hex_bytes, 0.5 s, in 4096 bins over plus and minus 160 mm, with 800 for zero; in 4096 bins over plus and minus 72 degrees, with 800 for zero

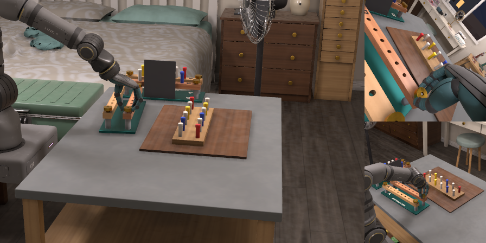R -152 583 1723, -1 100 1, 98 1 20, 18, tips 13 25 104, 18 55 105, 4 55 105. Base. Camera 662, 1 34 94, 100 -2 0

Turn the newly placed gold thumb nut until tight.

7FA80B7EC7F6802D47F51800800800800800800800800800800800800
